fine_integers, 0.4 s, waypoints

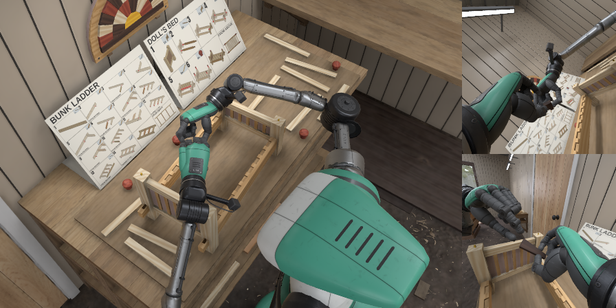R 493 -244 276, -8 69 -72, 77 50 39, 3, tips 18 34 106, 18 58 108, 6 44 64, -10 41 58, -22 41 52. L 453 -208 330, 42 -64 -65, -8 68 -73, 15, tips 15 -26 124, 15 -67 126, 6 -44 74, -10 -40 66, -22 -39 60. Base. Camera 111 422 1320, 21 -54 -82, -93 -36 0
49327,-24385,27646,-10746,-23712,-8985,270,1800,3368,10592,1826,5843,10785,630,4433,6410,-965,4143,5772,-2179,4140,5216,45274,-20795,33035,-3456,25369,-10676,1471,1474,-2584,12427,1517,-6750,12578,624,-4359,7424,-991,-4004,6589,-2162,-3901,5963,0,0,0

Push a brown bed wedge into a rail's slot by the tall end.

49336,-24312,27696,-10738,-23719,-8980,0,1700,3568,10492,1926,5343,10485,631,4441,6413,-1065,4244,5672,-2123,4063,5266,46499,-22135,31199,-3607,25233,-11243,108,1483,-3501,12490,1630,-5691,12581,631,-4367,7455,-1003,-4068,6543,-2143,-3902,5971,-1,7,0
